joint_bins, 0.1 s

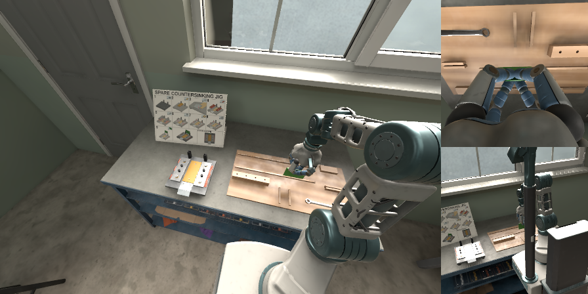R joints 31 -39 4 125 1 52 -37, 497 -51 116, -1 -1 -100, 72 69 -1, 4, tips 0 -11 157, 12 0 156, 0 12 157, -13 0 156. Torso joints 577. Base. Camera 17 181 728, 65 16 -74, 24 -97 0

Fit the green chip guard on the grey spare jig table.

119 126 128 126 128 130 139 0 128 128 128 128 128 128 128 128 128 128 128 128 128 128 128 128
